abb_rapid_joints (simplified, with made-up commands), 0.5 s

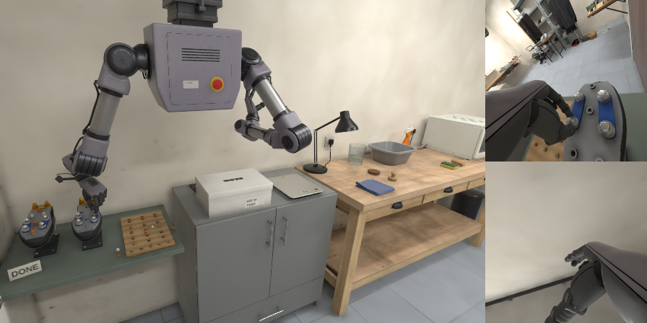R joints -47 18 140 42 64 -153, 237 -423 664, 2 -73 68, 82 40 41, 96, tips 15 -12 123, 26 105 124, 5 106 125, -16 106 122, -40 102 103. L joints -5 23 87 46 -111 -140, 246 377 189, 0 0 -100, 78 62 0, 3, tips 15 -34 124, 21 -59 125, 5 -45 63, -12 -43 55, -28 -40 51. Torso joints 755. Base. Camera -971 302 813, 83 -43 -34, -45 -89 3
T_ROB_R: MoveAbsJ [-46.5,17.7,139.5,41.9,64.1,-152.5], v10, fine, tool0;
T_ROB_R: g_MoveTo 96.0;
T_ROB_R: Set_thumb [15.0,-12.1,123.1];
T_ROB_R: Set_index [25.9,105.4,124.4];
T_ROB_R: Set_middle [5.0,106.3,125.3];
T_ROB_R: Set_ring [-16.1,106.2,121.7];
T_ROB_R: Set_little [-39.7,102.0,103.2];
T_ROB_L: MoveAbsJ [-5.4,22.5,87.3,45.6,-111.4,-139.9], v10, fine, tool0;
T_ROB_L: g_MoveTo 3.1;
T_ROB_L: Set_thumb [14.6,-33.8,124.2];
T_ROB_L: Set_index [21.5,-58.8,125.1];
T_ROB_L: Set_middle [5.0,-45.0,62.8];
T_ROB_L: Set_ring [-11.8,-42.8,55.3];
T_ROB_L: Set_little [-27.7,-40.0,50.8];
Set_torso [755.4];
Set_base [0.0,0.0,0.0];

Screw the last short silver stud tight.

T_ROB_R: MoveAbsJ [-46.5,17.6,139.5,41.8,64.1,-152.5], v10, fine, tool0;
T_ROB_R: Set_thumb [15.0,-12.0,123.1];
T_ROB_L: MoveAbsJ [-7.7,26.5,88.6,55.1,-104.9,-128.2], v80, fine, tool0;
T_ROB_L: g_MoveTo 5.0;
T_ROB_L: Set_thumb [14.8,-32.7,124.2];
T_ROB_L: Set_index [21.5,-59.9,125.3];
T_ROB_L: Set_middle [5.0,-45.0,62.7];
T_ROB_L: Set_ring [-11.6,-42.4,55.6];
T_ROB_L: Set_little [-27.5,-40.1,50.7];
Set_base [-0.1,-0.1,0.0];
